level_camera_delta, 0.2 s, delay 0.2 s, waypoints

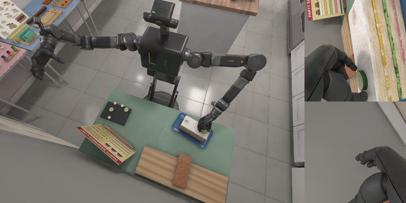R -475 519 411, 66 18 -73, -73 -5 -68, 96, tips 15 -12 123, 21 106 124, 4 106 125, -13 107 122, -28 104 102. L 350 1032 247, 5 71 -70, 100 0 7, 28, tips 15 -17 125, 15 -77 125, 6 -44 74, -10 -40 66, -21 -40 59. Base. Camera 1993, -2 91 42, 100 2 0

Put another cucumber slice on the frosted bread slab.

R499500500500500500500 L462454511500511500502t501502500i500499500m500500499l499500499 B500500500
